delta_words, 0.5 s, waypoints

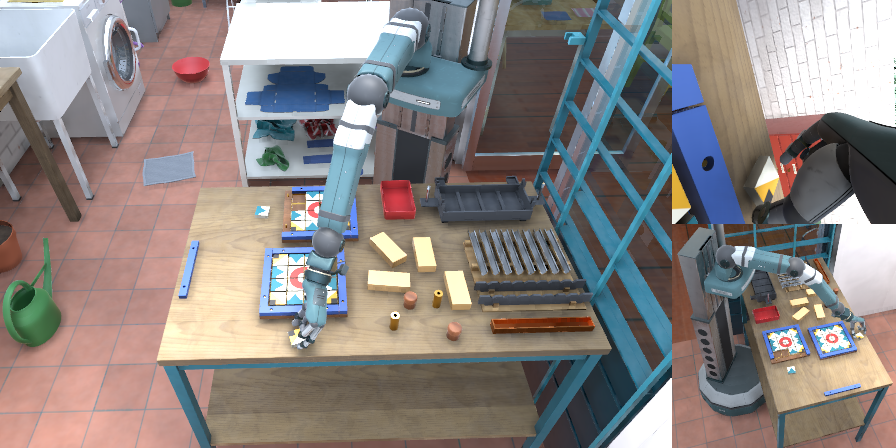R -91 1040 688, -53 83 -16, 23 -4 -97, 35, tips 15 11 125, 15 79 126, 6 43 67. Base. Camera 1067, 0 70 72, 100 0 0

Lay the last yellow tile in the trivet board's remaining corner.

R left 3 up 21 away 1 tipnear 15 cw 29 tipright 30 open 3t500499500i500505500m500500506 B500500500
